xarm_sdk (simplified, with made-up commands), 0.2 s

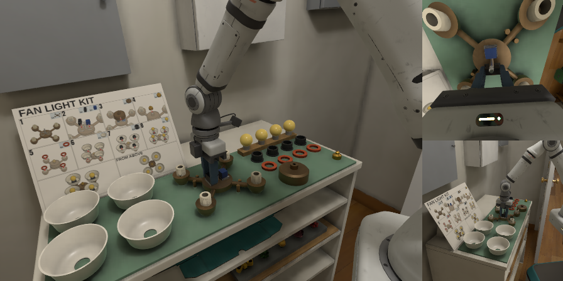R 533 -89 51, 0 -1 -100, -87 49 0, 31. Base. Camera 216 378 429, 49 -76 -43, -85 -52 -7
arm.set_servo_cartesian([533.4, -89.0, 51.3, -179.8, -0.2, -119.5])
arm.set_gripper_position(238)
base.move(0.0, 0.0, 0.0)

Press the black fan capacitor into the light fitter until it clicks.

arm.set_servo_cartesian([533.6, -89.0, 54.0, -179.8, -0.3, -119.5])
arm.set_gripper_position(354)
